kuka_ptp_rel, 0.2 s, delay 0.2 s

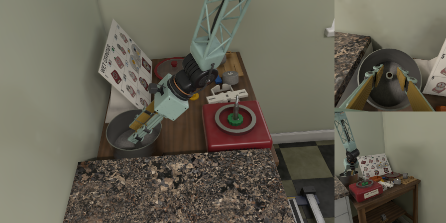R joints -43 59 100 109 33 30, 607 770 101, -1 69 -72, 100 0 -1, 52. Torso joints 242. Camera -89 592 850, 72 6 -69, -1 -100 -10

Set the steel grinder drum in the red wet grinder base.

PTP_REL {A1 0.00, A2 1.03, A3 -0.40, A4 0.90, A5 0.24, A6 -1.07}
